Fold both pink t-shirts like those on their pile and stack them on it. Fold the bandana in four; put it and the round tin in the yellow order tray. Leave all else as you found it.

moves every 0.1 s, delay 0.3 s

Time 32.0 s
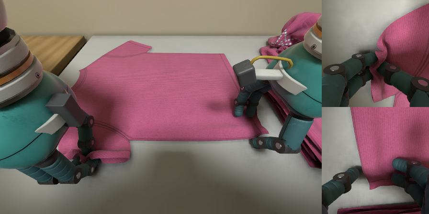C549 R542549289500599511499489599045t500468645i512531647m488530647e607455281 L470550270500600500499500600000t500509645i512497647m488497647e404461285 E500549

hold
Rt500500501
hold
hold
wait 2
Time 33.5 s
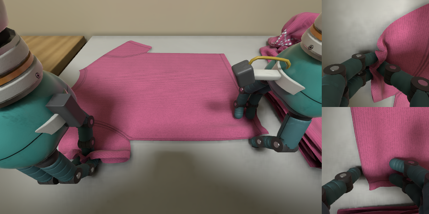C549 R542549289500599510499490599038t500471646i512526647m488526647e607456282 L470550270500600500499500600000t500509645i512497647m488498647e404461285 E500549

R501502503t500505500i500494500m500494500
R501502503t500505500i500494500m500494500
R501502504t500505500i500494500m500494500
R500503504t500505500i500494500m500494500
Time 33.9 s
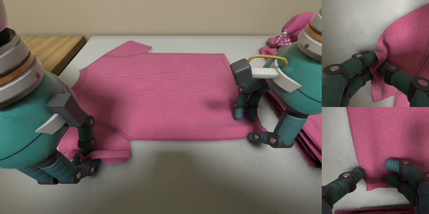C549 R542549290500599511499489599027t500476646i512520647m488519647e607456282 L470550270500600500499500600000t500509645i512497647m488498647e404461285 E500549

R500503503t500505500i500494500m500494500
R500502503t500505500i500494499m500494499
R500502503t500504500i500494499m500494499
R500502503500500500500t500504500i500494499m500494499
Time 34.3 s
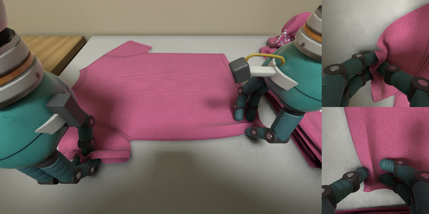C549 R542549291500599511499489599014t500482645i512513647m488513647e607456282 L470550270500600500499500600000t500509645i512497647m488498647e404461285 E500549

R500503503t500504500i500495500m500495500
R500503503t500504500i500495500m500496500
Rt500504500i500495500m500495500
R501503502t500505500i500494500m500495500
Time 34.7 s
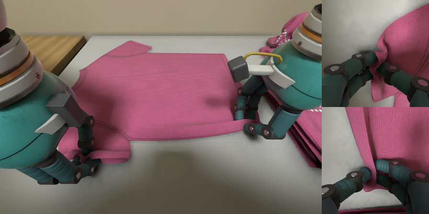C549 R542549292500599511499489599003t500487645i512507646m488506646e607456282 L470550270500600500499500600000t500509645i512497647m488498647e404461285 E500549

hold
R501503501t500512495i500490496m500491496
Rt500524487i500481490m500482490
Rt500532480i500474484m500475485
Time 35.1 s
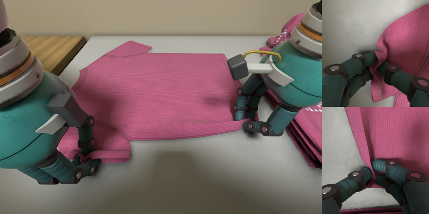C549 R542549293500599511499489599000t500487646i512504648m488504648e607456282 L470550270500600500499500600000t500509645i512497647m488498647e404461285 E500549

Ri500475485
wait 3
R500501500 L500498501
R500499500499500500500 L499495502499500500500
R501497500498500500500 L500491503
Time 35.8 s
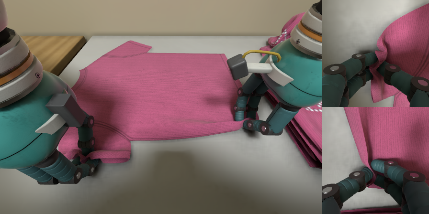C549 R542549293500599511499489599000t500489646i512502647m488502647e607456282 L470550270500600500499500600000t500509645i512497647m488497647e404461285 E500549

R501496500 L500488504499500500500
R500494501498500500500 L500487505498500500500
R500493501497500500500 L500485507
R500492502 L500483509498500500500
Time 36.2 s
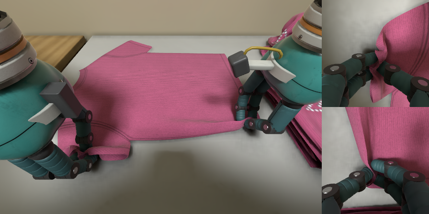C549 R542548293500600509499491600000t500489646i512502647m488502647e607455282 L470547271500600499499501600000t500509645i512497646m488497647e404459285 E500549

R500491502498500500500 L499481510497500500500
R500490502496500500500 L500479513
R500490503496500500500 L500478514498500500500e498481497
R500489504497500500500 L500479516497500500500
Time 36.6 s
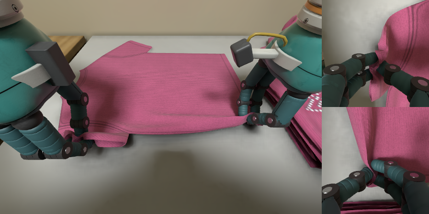C549 R542545293500600507499493600000t500489646i512502647m488502647e607453281 L470540274500600496499504600000t500509645i512497647m488497647e402454284 E500549

R500489505497500500500 L500480518497499500500
R500491506496500500500 L500483519497500500500
R500493507496500500500 L500486521498500500500
R500493508496500500500 L500489523498500501500
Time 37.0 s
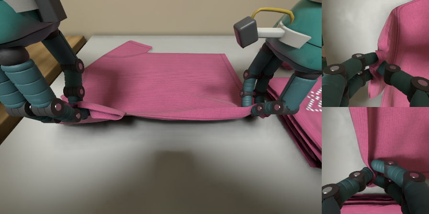C549 R542540295500600501499499600000t500489646i512502647m488502647e607450281 L470531281500600493499507600000t500509645i512497647m488497647e400446282 E500549

R500494510497500500500 L500490525498500500500
R500496511497500500500 L500492526497500500500
R500497512497500500500 L500493527
R500499512497500500500 L500497527498500500500
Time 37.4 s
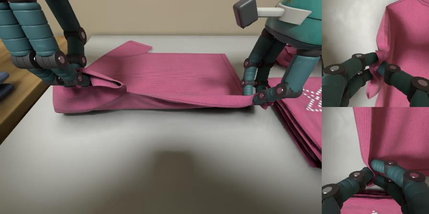C549 R542536298500600496499504600000t500489646i512502647m488502647e607448281 L470525290500599489499511599000t500509645i512497647m488497647e401443282 E500549

R500501512496500500500e493500505 L500501526498500500500
R500503511496500500500 L500505526498500500500
R499503511497500500500 L500506526498500500500
R500505511497500500500 L500509526498500500500e514507507
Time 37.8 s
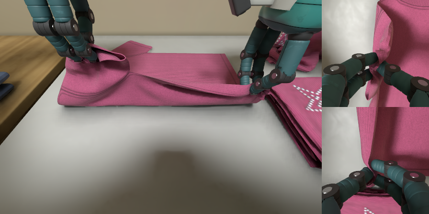C549 R542535303500600491499509600000t500489646i512502647m488502647e605448282 L469523302500599486499514599000t500509645i512497647m488497647e403443283 E500549

R500506511497500500500 L500511525498500501500
R500506510497500500500 L500512524498500500500
R500507510497500500500 L500513522498500500500
R500507510497500500500 L500513521498500500500
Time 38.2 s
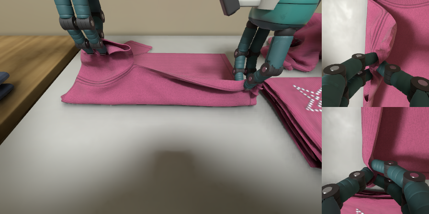C549 R542537308500599486499514599000t500489646i512502647m488502646e602449284 L469526313500598482499518598000t500509645i512497647m488497647e408447286 E500549

R500507508497500500500 L500515519498500500500
R500507507497500500500 L500517518498500500500
R500507507497500500500 L500517516
R500507506498500500500 L500516513499500500500
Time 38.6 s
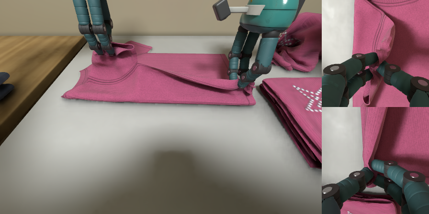C549 R542540312500598481499519598000t500489646i512502647m488502646e599453286 L469532323500598478499522598000t500509645i512497647m488497647e414452289 E500549

R500507505498500500500 L500515511499500500500
R500507504498500500500 L500514509499500500500
R501506503498500500500 L500512507499500501500
R500504503 L500510506
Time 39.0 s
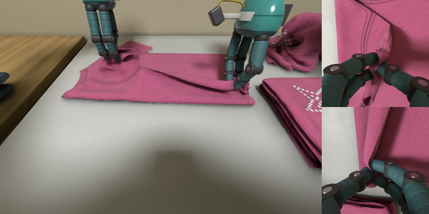C549 R541543314500597477499523597000t500489646i512502647m488502646e596456288 L469539329501597476499524597000t500509645i512497647m488497647e420458291 E500549

R500503502499500500500 L500508504500500500500
L500505502
hold
L500500500
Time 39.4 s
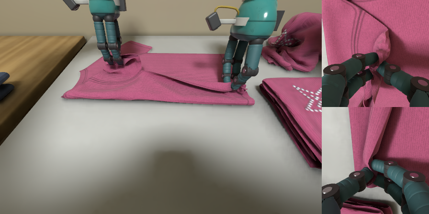C549 R541545316500597474499526597000t500489646i512502647m488502646e594458289 L469544332500597474499526597000t500509645i512497647m488497647e425463292 E500549

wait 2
R500500499 L500499498499500500500
R501499497 L500497495
R501498494 L500496492
R501498493 L500497491
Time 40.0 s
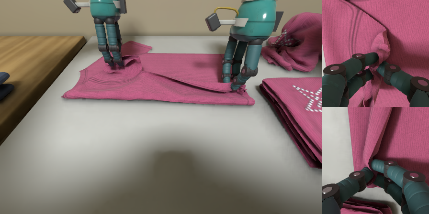C549 R542545316500597474499526597000t500489646i512502647m488502646e594459289 L469545333500597474499526597000t500509645i512497647m488497647e426464292 E500549

R501499493 L499499490
R501500493 L500500489
R501501493 L500502489
R501502493 L500503490
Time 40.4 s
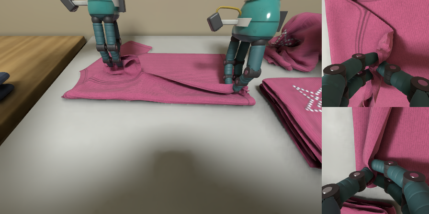C549 R542545314500597474499526597000t500489646i512502647m488502646e596458288 L469543330500597474499526597000t500509645i512497647m488497647e423462292 E500549

R501502494 L500504492
R500502496 L500504495
L499502497
hold
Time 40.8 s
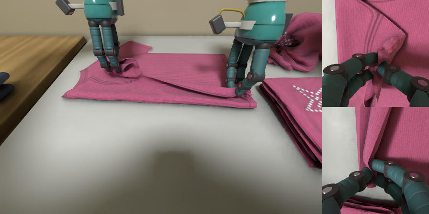C549 R542545311500597474499526597000t500489646i512502647m488502646e597458287 L469544325500596474499526596000t500509645i512497647m488497647e420462291 E500549

hold
hold
hold
hold
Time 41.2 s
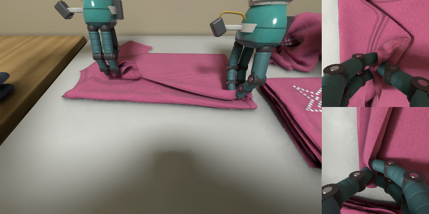C549 R542546310500597474499526597000t500489646i512502647m488502646e598458287 L469545323500596474499526596000t500509645i512497647m488497647e419462291 E500549

R500499499 L500496499
R500498499 L500491497
R500497499 L500486494
R500496498 L500484491
R500495497 L499482488
R500494496 L499481486
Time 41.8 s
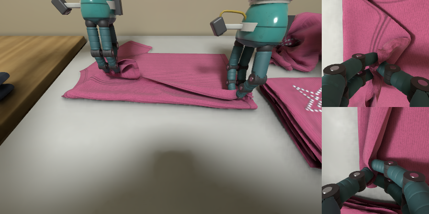C549 R542545310500597474499526597000t500489646i512502647m488502646e598457287 L469542322500596474499526596000t500509645i512497647m488497647e418461291 E500549

R501495496e501493499 L499482483
R500496496 L499484479
R500497496 L499486477
R500498495 L499489476
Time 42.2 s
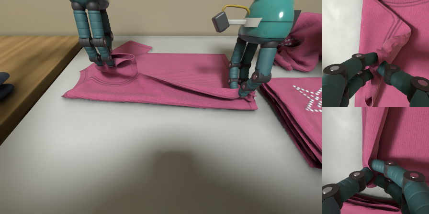C549 R542543308500597474499526597000t500489646i512502647m488502646e599456286 L469534317500596474499526596000t500509645i512497647m488497647e414455289 E500549

R500498495 L499493475
R500497495 L500497474500500500500e490491495
R500498495 L500500475
R500498494 L500502475
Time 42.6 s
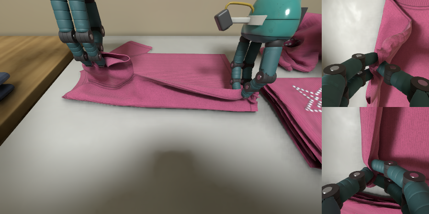C549 R542542306500597474499526597000t500489646i512502647m488502646e599454286 L469529306500597474499526597000t500509645i512497647m488497647e408451287 E500549

R500498494 L499504478
R500499495 L500505480
R500500496 L500505485
R500500497 L500504489
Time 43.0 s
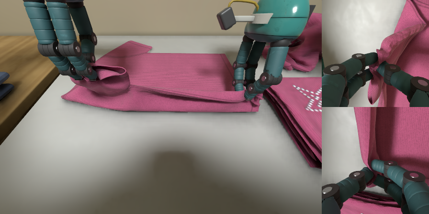C549 R542541304500597474499526597000t500489646i512502647m488502646e601453285 L469529295500597474499526597000t500509645i512497647m488497647e404448285 E500549

L500502494
hold
hold
L500500500
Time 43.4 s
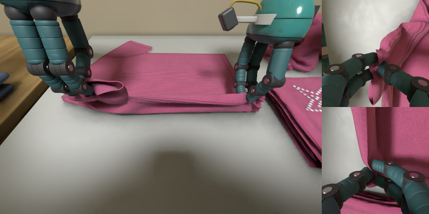C549 R542541302500597474499526597000t500489646i512502647m488502646e601453285 L469530289500597474499526597000t500509645i512497647m488497647e402448284 E500549

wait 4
L500501495
L501502489
L501504484
L501504482
L501504481
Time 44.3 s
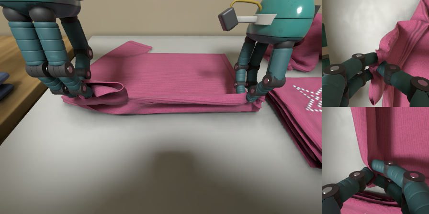C549 R542541302500597474499526597000t500489646i512502647m488502646e601453285 L469531288500596474499526596000t500509645i512497647m488497647e402448283 E500549

L501504481
L500504484
L500503487
L500502493
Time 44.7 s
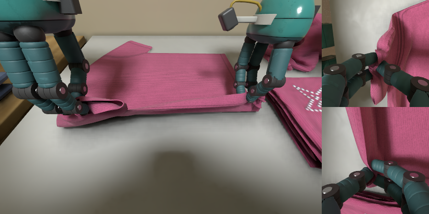C549 R542541302500597474499526597000t500489646i512502647m488502646e601453285 L469532281500596474499526596000t500509645i512497647m488497647e401449283 E500549

hold
L500500499
hold
L500499500
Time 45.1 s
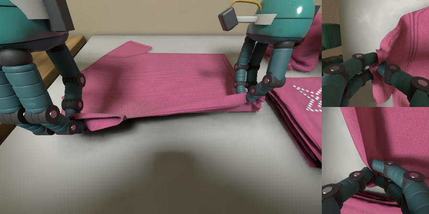C549 R542541302500597474499526597000t500489646i512502647m488502646e601453285 L470533275500597474499526597000t500509645i512497647m488497647e401450283 E500549

L500498503
R500500501 L500496506
R500501502 L500494508
R500501502 L500493509
R501500502 L500492511
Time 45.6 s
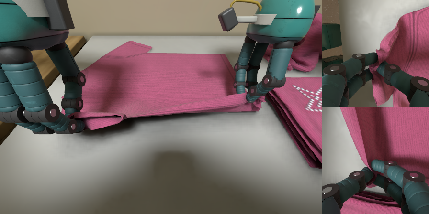C549 R542541302500597474499526597000t500489646i512502647m488502646e601453285 L470533276500596474499526596000t500509645i512497647m488497647e401450283 E500549

R500500503 L499491514e501492500
R500500504 L499491516
R500500504 L500492518
R500500504 L500493520
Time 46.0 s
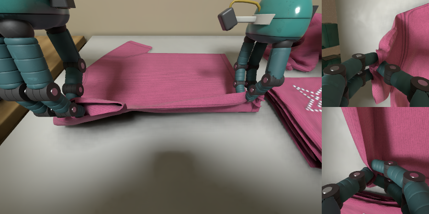C549 R543541303500597474499526597000t500489646i512502647m488502646e601453285 L470530280500596474499526596000t500509645i512497647m488497647e401448283 E500549

R500501504 L500495521
R500501504 L500497521
R500501503 L499497522
R500501503 L499498522
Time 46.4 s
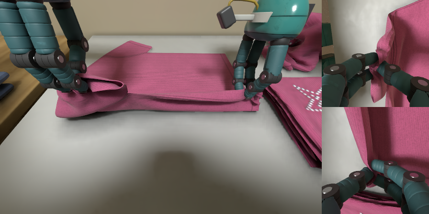C549 R542541305500597474499526597000t500489646i512502647m488502646e601453286 L469526289500596474499526596000t500509645i512497647m488497647e402446283 E500549

R500502503 L500499522
R500502503 L500501521
R501502504 L500503521
R500502503 L500506521
